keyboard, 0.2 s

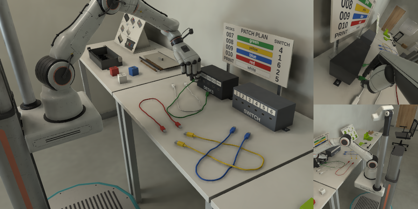R 154 599 1405, 12 99 4, 45 -2 -89, 1, tips 18 49 177, 24 80 178, 9 64 89, -14 62 79, -31 60 72. Base. Camera 663, -3 47 88, 100 7 0

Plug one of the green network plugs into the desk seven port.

> d3 w1 x1 thumb 1 6 -3 index 0 -5 -2
